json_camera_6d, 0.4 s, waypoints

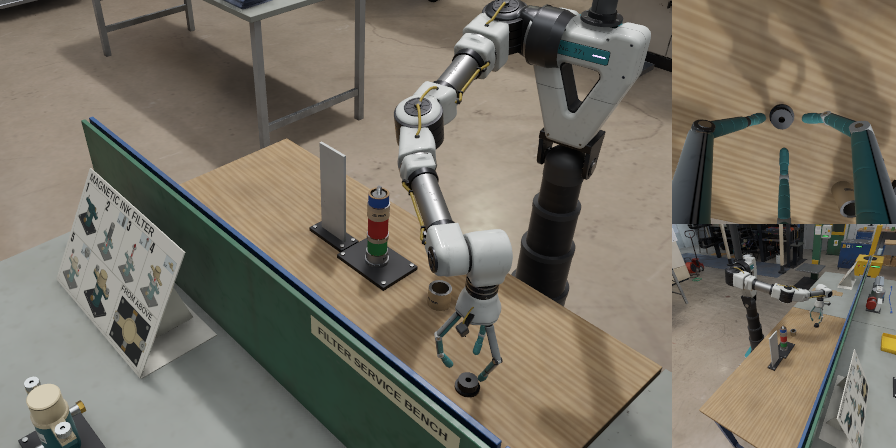R 268 280 1410, 1 79 61, -49 -53 69, 63, tips 0 -38 199, 32 19 199, -33 19 199. Base. Camera 1968, -1 -80 -60
{"arm": {"position": [0.268, 0.280, 1.410], "rotation": [-0.874, 0.304, -0.379, -0.486, -0.534, 0.691], "gripper": 0.063, "thumb": [0.000, -0.038, 0.199], "index": [0.032, 0.019, 0.199], "middle": [-0.033, 0.019, 0.199]}, "base": [0.000, 0.000, 0.000]}

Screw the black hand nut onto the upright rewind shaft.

{"arm": {"position": [0.272, 0.324, 1.438], "rotation": [-0.863, 0.310, -0.398, -0.504, -0.520, 0.689], "gripper": 0.064, "thumb": [0.000, -0.038, 0.199], "index": [0.033, 0.019, 0.199], "middle": [-0.033, 0.019, 0.199]}, "base": [0.000, 0.000, 0.000]}
